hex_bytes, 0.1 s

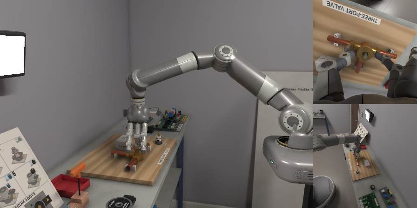R -81 412 1091, 0 100 0, -3 0 -100, 58, tips 0 -42 176, 30 124 157, 0 40 178, -30 125 157. Base. Camera 1379, 0 21 98, 100 1 0

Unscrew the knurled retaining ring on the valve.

800800800800800800A6580083B7FD8008008008007C17FD800800800800800800
